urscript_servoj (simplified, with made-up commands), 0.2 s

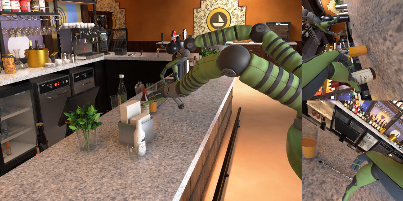R joints 13 39 18 69 -40 42 13, 803 -329 125, -4 0 -100, 100 1 -4, 80, tips 15 -7 144, 23 88 144, 6 88 143. L joints 7 52 33 93 12 -25 -126, 847 8 94, 89 16 -43, -21 97 -8, 41, tips 16 -15 147, 23 -70 144, 6 -70 144. Torso joints 527. Camera 317 1278 488, 35 -90 -27, -93 -36 -3
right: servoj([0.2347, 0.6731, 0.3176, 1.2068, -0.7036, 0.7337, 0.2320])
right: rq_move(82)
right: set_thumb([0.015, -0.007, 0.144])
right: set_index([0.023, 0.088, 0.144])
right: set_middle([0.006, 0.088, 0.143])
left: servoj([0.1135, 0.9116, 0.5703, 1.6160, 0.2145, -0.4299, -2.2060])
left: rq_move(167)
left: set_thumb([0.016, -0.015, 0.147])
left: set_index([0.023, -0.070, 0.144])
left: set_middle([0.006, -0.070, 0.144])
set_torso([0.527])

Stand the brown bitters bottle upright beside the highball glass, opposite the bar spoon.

right: rq_move(81)
right: set_thumb([0.015, -0.007, 0.143])
right: set_middle([0.006, 0.089, 0.143])
left: servoj([0.1184, 0.9595, 0.5756, 1.5837, 0.1792, -0.4351, -2.2076])
left: rq_move(199)
left: set_thumb([0.018, -0.037, 0.147])
left: set_index([0.021, -0.052, 0.139])
left: set_middle([0.006, -0.060, 0.141])
